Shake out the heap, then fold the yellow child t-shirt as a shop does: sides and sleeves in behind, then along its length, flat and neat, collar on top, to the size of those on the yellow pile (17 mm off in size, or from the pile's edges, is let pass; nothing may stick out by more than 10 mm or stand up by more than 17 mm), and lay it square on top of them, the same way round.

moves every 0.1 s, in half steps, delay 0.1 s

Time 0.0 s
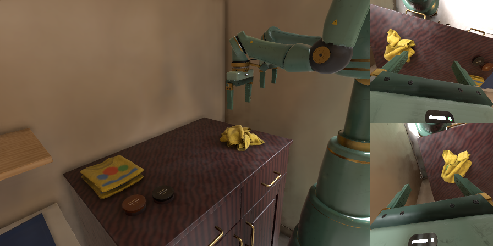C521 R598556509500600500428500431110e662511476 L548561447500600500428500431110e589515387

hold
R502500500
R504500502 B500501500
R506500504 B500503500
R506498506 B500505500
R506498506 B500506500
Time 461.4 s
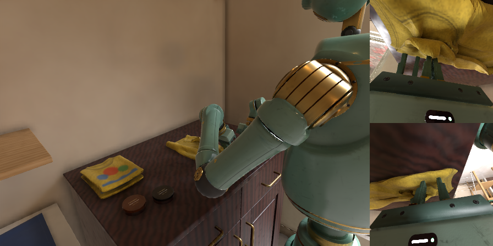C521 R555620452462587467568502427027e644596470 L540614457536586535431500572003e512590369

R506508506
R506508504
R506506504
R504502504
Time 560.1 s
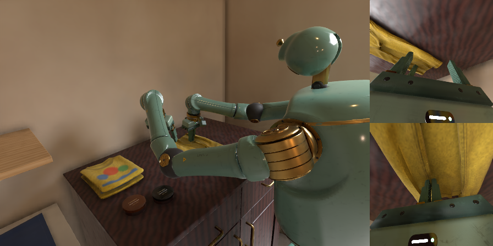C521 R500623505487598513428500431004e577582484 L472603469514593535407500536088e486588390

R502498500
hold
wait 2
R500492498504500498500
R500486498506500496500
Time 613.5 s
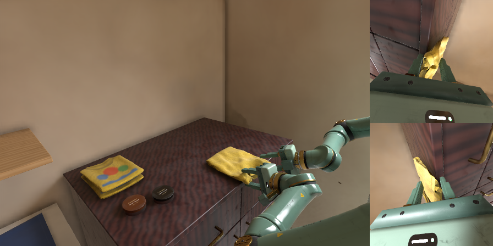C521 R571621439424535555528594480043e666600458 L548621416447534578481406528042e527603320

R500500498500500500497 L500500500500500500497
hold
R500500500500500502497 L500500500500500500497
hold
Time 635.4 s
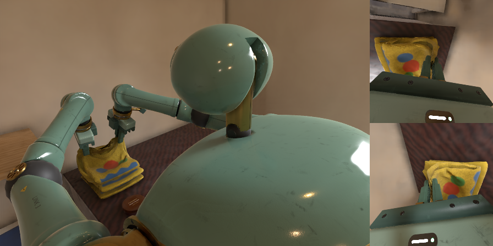C521 R426590446468591525572541444007e513561425 L402590423476591533447459574006e421563336

R525460475498500496500 L525460473494498496500
R527458473498500496500 L527460469
R529458469 L531458467
R529458469498500498500 L531458465498500498500e483472478
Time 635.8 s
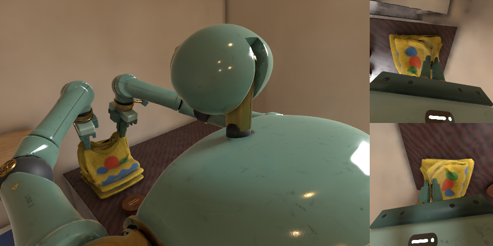C521 R431582441470592523573538443007e515557427 L407582417478593530445462575006e419559333

R529458469498500498500 L531458465
R531460469 L533458465
R529460467498500496500 L533458465498500498500
R527466471 L529466469498502498500
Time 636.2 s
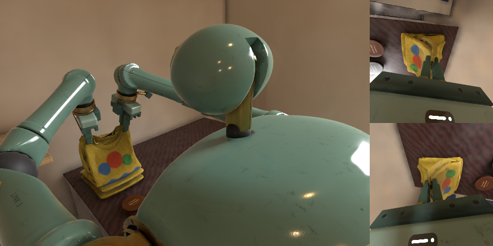C521 R436575435471593523573537443007e519552429 L413575411478593530445463575006e416553329

R523474473 L525476471
R523482477500498500500 L523480475
R523482477 L523482475498502500500
R523480477 L525480475
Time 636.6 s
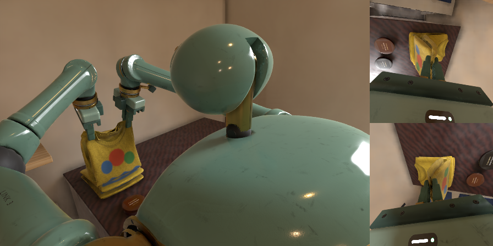C521 R442569429472593522574536443007e522547430 L419569405479593530446464576006e414549325

R521482475 L523482475
R521490475500498498500 L521488475
R521498477 L521498477
R521500477 L521502477
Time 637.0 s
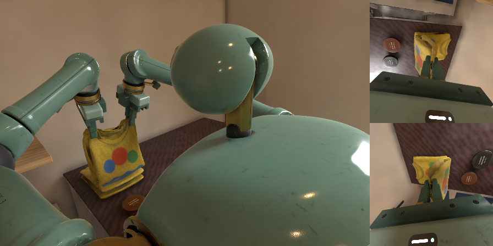C521 R447565424471593522574536444007e526544431 L424565400479593530446464576006e413545322

R521502477 L521502477
R521502477 L521502477
R520502480 L520502480
R512500488 L514500486
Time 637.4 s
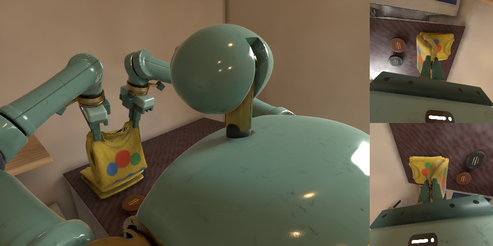C521 R451566420471593522575536444007e529542433 L428566395479593530446464576006e411544319

hold
hold
hold
R502498498
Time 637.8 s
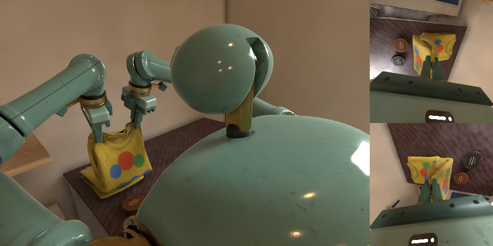C521 R452566418472593522575536444007e530542433 L430566394479593529446464576006e411543318

hold
hold
hold
hold
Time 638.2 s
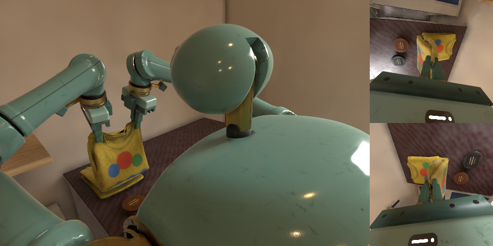C521 R452566418472593522575536444007e530542433 L430566394479593529446464576006e411543318

hold
hold
hold
hold
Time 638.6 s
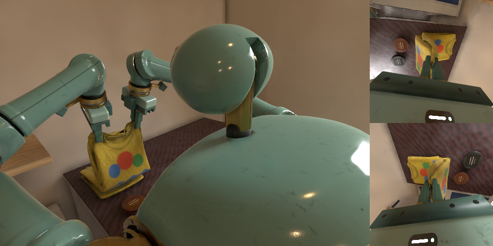C521 R452566418472593522575536444007e530542433 L430566394479593529446464576006e411543318

hold
R498504502 L498504502
R496508506 L494508506
R494510508 L490510508
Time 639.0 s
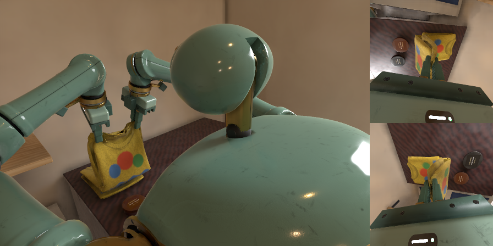C521 R452566418472593522575536444007e530542433 L430566394479593529446464576006e411543318

R492510508 L490510510
R490512508 L490512510
R488512510 L490512510
R488514512 L488514512
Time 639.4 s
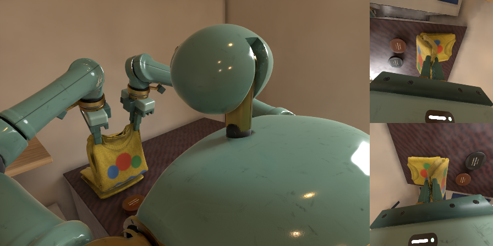C521 R450569420472593522575536444007e529544433 L428569396479593529446464576006e411546320

R488514512 L488514512
R488514512 L488514512e502524512
R488514512 L486514512e502524510
R486516514 L484516516
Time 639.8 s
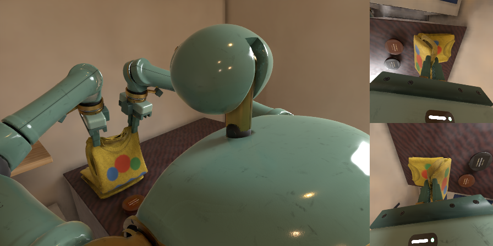C521 R448572423472593522575536444007e527547433 L425572399479593529446464576006e411549321

R484516516500502502500 L484516518
R482518518 L484518518
R482516518 L480518518500498500500
R482518516500502500500e484522494 L480518518
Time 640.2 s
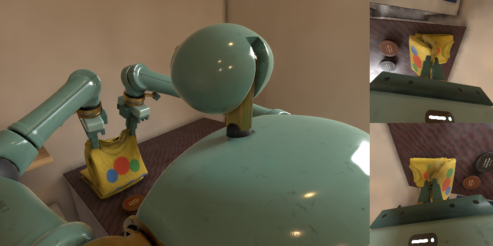C521 R445575426472593522574536443007e525551433 L422575402479593529446464576006e412553324

R482518516 L482518518
R482520518 L482522520502498502500
R482522520502500502500 L481524522
R482524520 L481524522502500502500
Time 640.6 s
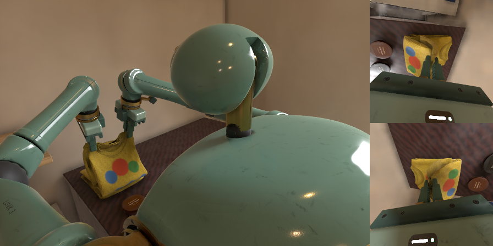C521 R440580431472593522574535443007e522555431 L417580407479593529445464576006e413557326

R480526520502500502500 L478524521
R480526520 L478524521
R480526518 L480526520502500502500
R482524518502500502500 L482524520
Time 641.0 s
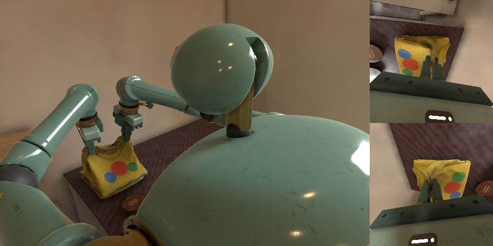C521 R437585435471593523573537443007e520560430 L413584411479593529445464575006e415561329

R484524516 L482524518
R484524516 L482524516502500502500
R484526516502500502500 L482526516504500502500
R484526516502500504500 L482526516
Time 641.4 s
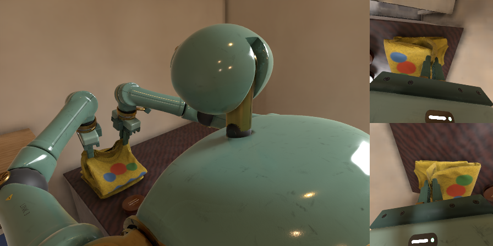C521 R432591439471593523573537443007e517563429 L409591416478593530446462575006e417564331

R484524516 L484526518
R486524514 L486522516502500502500
R488522512 L488522512
R488520512502500502500 L488520510
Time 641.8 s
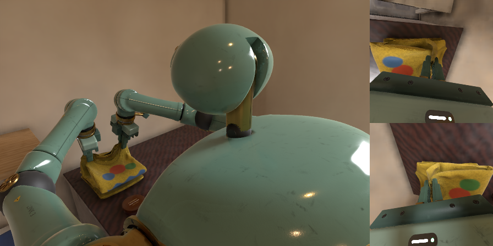C521 R429596443469592524573539444007e515566427 L405596420477592531446461575006e419567333

R488520510 L488520510502500502500
R490522510502500502500 L490520512
R490520510 L490520512
R490518510 L490518510502500500500
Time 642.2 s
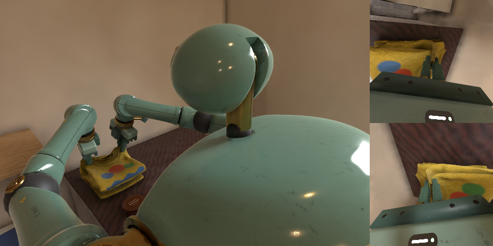C521 R426601445469592525573540444007e514568426 L402601422476592532447460574006e421569334

R490514510502502502500 L490514508502500502500
R492514508 L492514508502500502500
R492512508502500504500 L492514508
R492514508 L492514508502500502500
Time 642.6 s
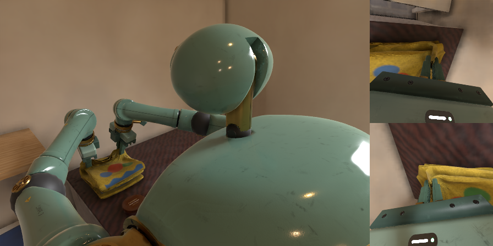C521 R424605448468591526572541444007e512570424 L400605425476591533447459574006e422570336

R492514508 L492512508
R492512506 L494510506
R494508504 L494508506
R496508504 L494508506
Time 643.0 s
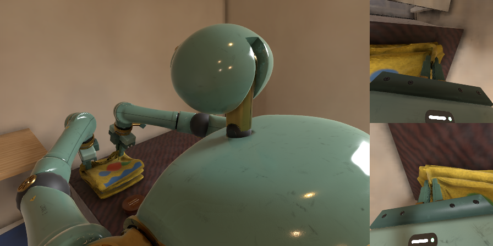C521 R422608449467591526571542444007e511571423 L399607426475591534447458574006e424571337

R496508504 L494508506
R496508506 L496508504
R494508506 L496508504
hold
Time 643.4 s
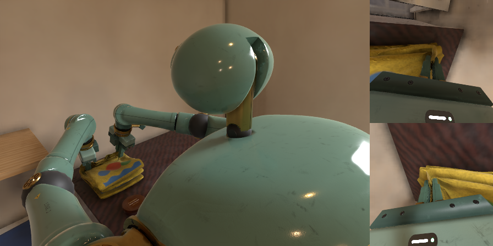C521 R421609450467591526571542444007e510571422 L398609428475591534447458574006e425571339

hold
hold
hold
R498500502 L498500500502500500500
R498496502 L498496502
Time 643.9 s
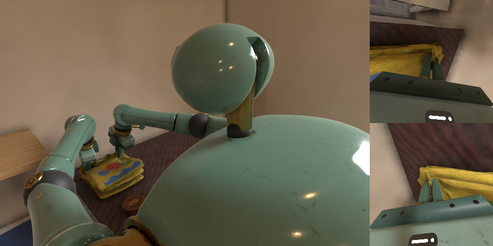C521 R421610451467591526571542444007e509571421 L397610428475591534447458574007e426571339

R498494502502500502500 L498496502
R498494504 L498494502
R496496506 L496494504502500502500
R492496506502500502500 L492496506
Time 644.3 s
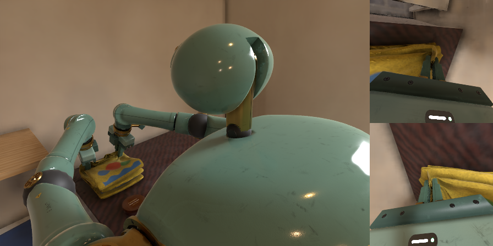C521 R421609451466590527571543444007e509571421 L397609428475590535447457573006e426570339

R492498506 L490500508502500502500
R492500508502500502500 L492500508502500502500
R492500510502500502500 L492500508502500502500
R492500508 L492500508502500502500
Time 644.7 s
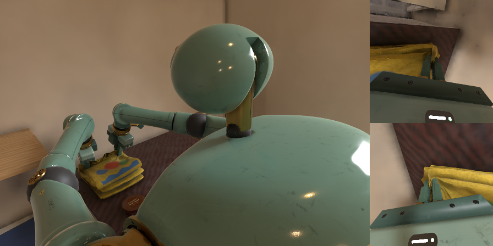C521 R419609453465590527571544445007e508570420 L395609430474590536447456573006e427569340

R496498504502500502500
hold
L500498500
hold
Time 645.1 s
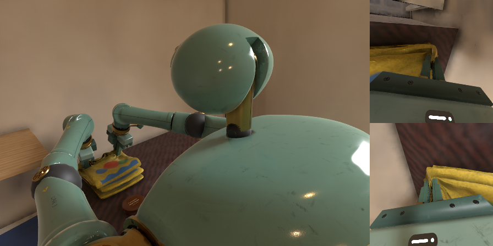C521 R418609454464589528570545445007e507569419 L394609431474589537448455572006e428569342

R500500500500500500526 L500498500500500500526
R498498502 L498498502502500502500
R494496504500500502500 L496496506
R494494504502500504500 L494494506502500502500
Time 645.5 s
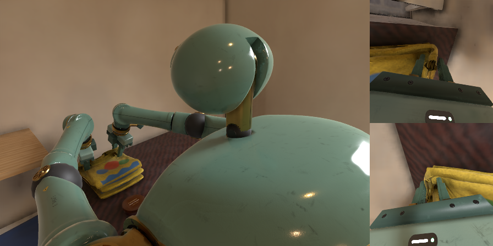C521 R418609454464589528570545445027e507569419 L394608431473589537448455572032e428568342

R494494506 L494492506504500502500
R494494508502500502500 L494494506
R492494506502500502500 L494496504502500502500
R496496502502500502500 L498496504
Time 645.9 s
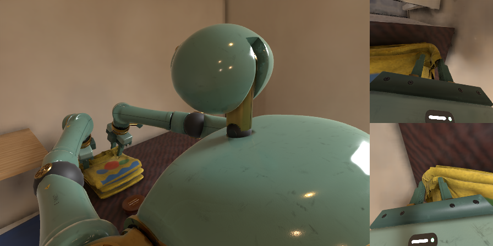C521 R416608456463588529569547446033e506568418 L392607433472588539449452571032e429567343

R500498500
hold
hold
hold
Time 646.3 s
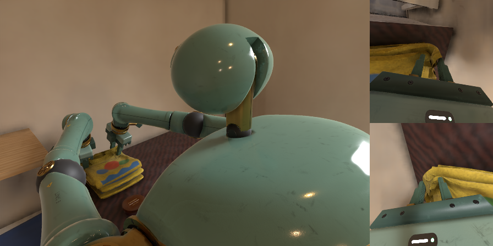C521 R416607456462588530569548446033e505568418 L392607433472588539449452571032e430567343

hold
R500498500500500502525 L500498500502500500526
R496496504502500502500 L496496504504500502500
R494492506504500504500 L492492506504500504500
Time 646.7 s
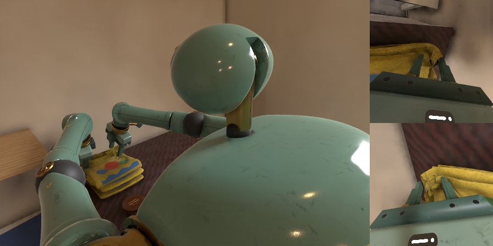C521 R416607456461587530569549446058e505568418 L392607433471587540449451571055e430567343

R492492508504500506500 L492490508504500504500
R492492510504500506500 L492490508506500504500
L496494506
hold
